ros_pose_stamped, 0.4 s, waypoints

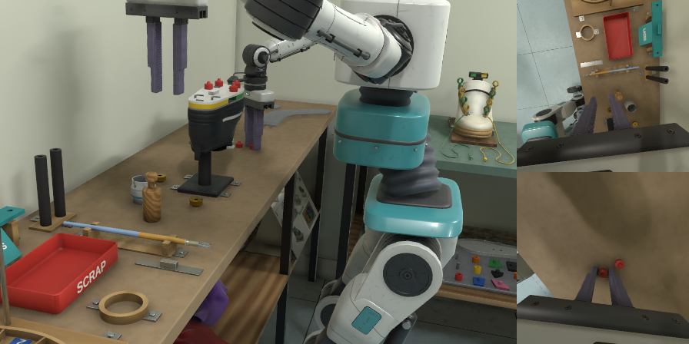R 418 -288 15, 0 0 -100, 78 -63 0, 28. L 396 363 296, 0 0 -100, 100 0 0, 30. Base. Camera -19 1282 485, 24 -91 -32, -96 -27 4
right_pose: {position: {x: 0.4180, y: -0.2875, z: 0.0149}, orientation: {x: 0.903, y: 0.430, z: -0.003, w: 0.001}}
right_gripper: {position: 0.0278}
left_pose: {position: {x: 0.3960, y: 0.3629, z: 0.2962}, orientation: {x: 0.709, y: 0.705, z: -0.001, w: 0.001}}
left_gripper: {position: 0.0300}
base: {forward: 0.0000, left: 0.0000, turn_left: 0.000}

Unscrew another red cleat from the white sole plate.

right_pose: {position: {x: 0.4180, y: -0.2878, z: 0.0306}, orientation: {x: 0.902, y: 0.431, z: -0.003, w: 0.000}}
right_gripper: {position: 0.0344}
left_pose: {position: {x: 0.3962, y: 0.3628, z: 0.2962}, orientation: {x: 0.709, y: 0.705, z: -0.001, w: 0.001}}
